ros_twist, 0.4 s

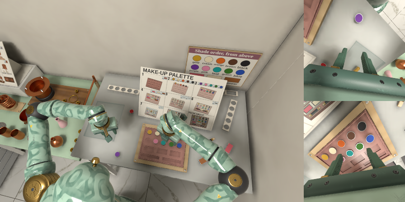R 529 -140 75, -1 1 -100, -27 -96 0, 66. L 450 145 101, 1 0 -100, -56 83 0, 40. Base. Camera 241 -207 935, 47 23 -86, 36 -93 -5

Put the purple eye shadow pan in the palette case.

right_twist: {linear: {x: 0.059, y: -0.226, z: 0.002}, angular: {x: -0.01, y: -0.01, z: -1.17}}
right_gripper: {position: 0.066}
left_twist: {linear: {x: -0.149, y: -0.103, z: -0.099}, angular: {x: 0.00, y: 0.00, z: -0.71}}
left_gripper: {position: 0.040}
cmd_vel: {linear: {x: 0.000, y: 0.000}, angular: {z: 0.000}}
